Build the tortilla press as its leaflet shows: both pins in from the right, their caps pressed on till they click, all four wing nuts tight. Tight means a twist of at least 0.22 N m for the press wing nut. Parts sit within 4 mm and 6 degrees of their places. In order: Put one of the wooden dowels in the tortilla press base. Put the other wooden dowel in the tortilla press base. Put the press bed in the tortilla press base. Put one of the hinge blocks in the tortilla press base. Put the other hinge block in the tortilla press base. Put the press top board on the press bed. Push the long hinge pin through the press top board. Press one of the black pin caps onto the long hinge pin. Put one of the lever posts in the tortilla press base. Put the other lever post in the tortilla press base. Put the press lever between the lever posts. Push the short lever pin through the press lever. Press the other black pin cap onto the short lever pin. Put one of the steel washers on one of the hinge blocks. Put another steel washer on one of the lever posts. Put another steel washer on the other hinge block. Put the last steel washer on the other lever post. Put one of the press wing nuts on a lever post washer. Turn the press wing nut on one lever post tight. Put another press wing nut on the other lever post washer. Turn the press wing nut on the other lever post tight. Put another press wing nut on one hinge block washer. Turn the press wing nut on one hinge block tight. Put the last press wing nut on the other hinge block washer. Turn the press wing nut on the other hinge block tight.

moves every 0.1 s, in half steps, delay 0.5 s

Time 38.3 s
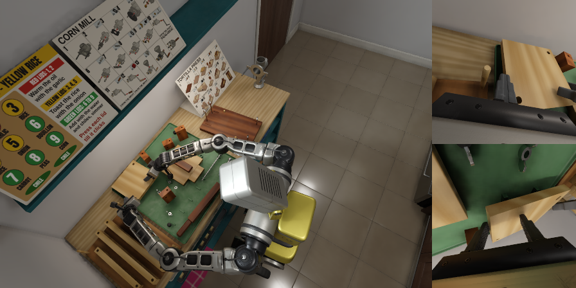C560 R369804380433574494476470408066e476752394 L343804347450560562569486570000e427759269

R512472464495480505500 L547468524507498498500
R513474462495478505500 L550472522507496498500
R515476463496478505500 L552474521507496498500
R517478461496476505500 L555478520507496498500
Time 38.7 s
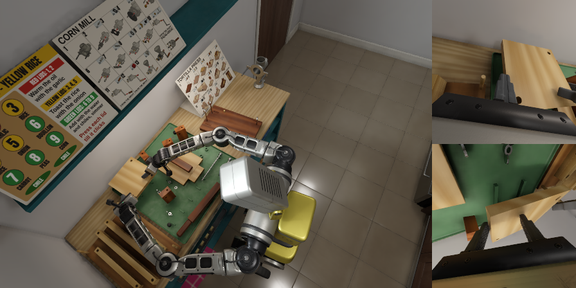C560 R372791379433574493477470407066e478742401 L346790346449561561569486571000e426749262

R522480460495474505500 L559480519509494498500
R526482460495474505500 L565480519509492498500
R533480457496472505500 L575480515506490500500
R540482455495468503500 L582480511506490500500
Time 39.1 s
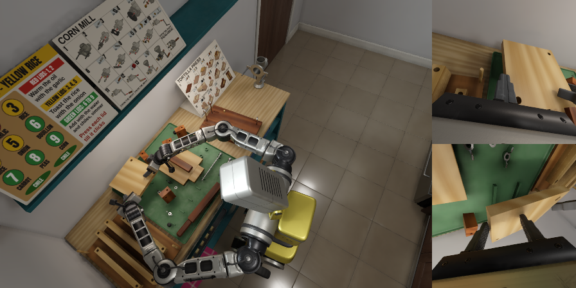C560 R375787379434574488483470406066e481740405 L352786344445561557563486576000e426744257

R547484453493466502506e519500528 L588480511508488500500e507494481
R550484450493464504500 L591480509508484500500
R550482448495462505500 L593478508508484500500
R550482448495462503500 L593478508510484501500
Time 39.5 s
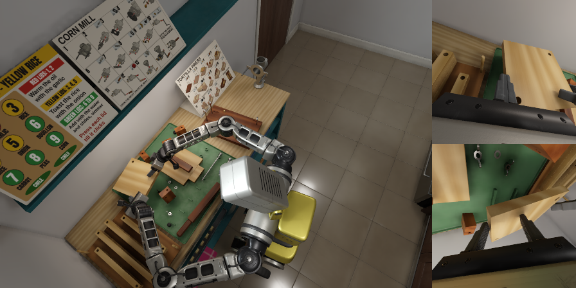C560 R382784378435574480496470405066e486738413 L363784340437561548552486584000e428741249

R551484446493462502500 L589478509510484501500e497490512
R553484446493462502500 L587480508508486500500
R553484444493462502500 L587478510508486502500
R553486444492462500500 L585478509508484502500
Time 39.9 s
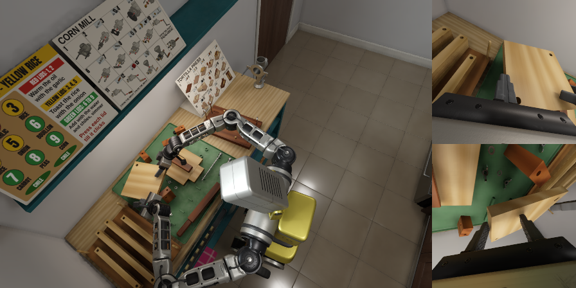C560 R393781375440574469513470405066e492737420 L380782335430561536536487592000e429740244

R554486442492462500500 L582480511510484503500
R554488442492462500500 L578480512510484503500e490490557
R547494445492466500500 L561486513510488503500e492490550
R535500450492472500500 L541492518510494503500e495488538
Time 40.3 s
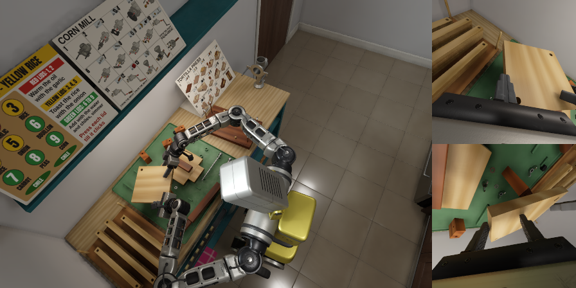C560 R403778372446574459530471409066e498738425 L398779331424561523519487597000e429738247

R524502453492478498500 L519494520510500503500e499490525
Le500494508
hold
hold
